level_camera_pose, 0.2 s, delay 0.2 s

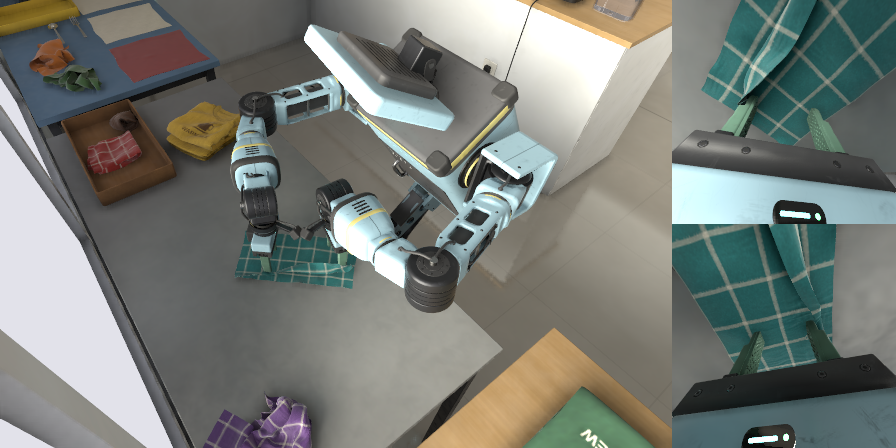R -174 940 689, -1 100 -1, -9 -1 -100, 60. L 1 939 701, 2 100 -2, -36 3 93, 70. Base. Camera 954, 0 76 65, 100 0 0
R456735422499600499491499400060 L500735425502600498464503593070 B500500500

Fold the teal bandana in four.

R456735421499600498491498400071 L501735423502600498464503593089
